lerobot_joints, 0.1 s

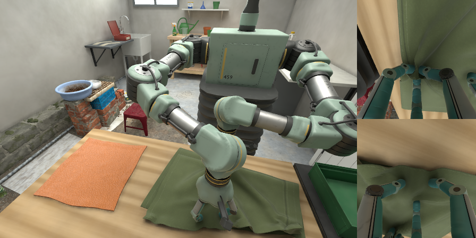R joints 88 16 -104 81 -116 89 -40, 543 -58 868, 0 0 -100, -20 -98 0, 57, tips 0 -35 147, 32 18 146, -32 19 146. L joints 73 8 -88 109 -145 117 84, 375 -38 876, -1 0 -100, 92 40 0, 7, tips 0 12 144, 11 -4 144, -9 -4 144. Torso joints 377. Base. Camera 805 -93 1358, -80 -19 -57, -23 97 1
{"right_j1.pos": 87.5, "right_j2.pos": 15.9, "right_j3.pos": -104.0, "right_j4.pos": 80.8, "right_j5.pos": -116.5, "right_j6.pos": 89.2, "right_j7.pos": -39.6, "right_grip.pos": 40, "right_thumb_x.pos": 0.0, "right_thumb_y.pos": -35.1, "right_thumb_z.pos": 146.8, "right_index_x.pos": 32.1, "right_index_y.pos": 18.4, "right_index_z.pos": 146.4, "right_middle_x.pos": -32.4, "right_middle_y.pos": 19.2, "right_middle_z.pos": 146.3, "left_j1.pos": 73.1, "left_j2.pos": 8.3, "left_j3.pos": -87.7, "left_j4.pos": 109.2, "left_j5.pos": -145.1, "left_j6.pos": 117.4, "left_j7.pos": 83.9, "left_grip.pos": 5, "left_thumb_x.pos": 0.0, "left_thumb_y.pos": 11.9, "left_thumb_z.pos": 143.6, "left_index_x.pos": 10.9, "left_index_y.pos": -4.2, "left_index_z.pos": 144.4, "left_middle_x.pos": -9.4, "left_middle_y.pos": -4.3, "left_middle_z.pos": 143.9, "t1.pos": 377.3, "forward.pos": 0.0, "left.pos": 0.0, "turn_left.pos": 0.0}

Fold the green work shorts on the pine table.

{"right_j1.pos": 87.2, "right_j2.pos": 16.1, "right_j3.pos": -104.1, "right_j4.pos": 81.3, "right_j5.pos": -116.7, "right_j6.pos": 89.0, "right_j7.pos": -39.1, "right_grip.pos": 34, "right_thumb_x.pos": 0.0, "right_thumb_y.pos": -30.1, "right_thumb_z.pos": 146.8, "right_index_x.pos": 28.1, "right_index_y.pos": 16.5, "right_index_z.pos": 146.4, "right_middle_x.pos": -28.9, "right_middle_y.pos": 16.3, "right_middle_z.pos": 146.3, "left_j1.pos": 73.2, "left_j2.pos": 8.3, "left_j3.pos": -87.6, "left_j4.pos": 109.2, "left_j5.pos": -145.1, "left_j6.pos": 117.5, "left_j7.pos": 83.9, "left_grip.pos": 19, "left_thumb_x.pos": 0.0, "left_thumb_y.pos": -13.4, "left_thumb_z.pos": 126.3, "left_index_x.pos": -22.3, "left_index_y.pos": 13.3, "left_index_z.pos": 113.8, "left_middle_x.pos": 23.1, "left_middle_y.pos": 13.7, "left_middle_z.pos": 115.0, "t1.pos": 377.1, "forward.pos": 0.0, "left.pos": 0.0, "turn_left.pos": 0.0}
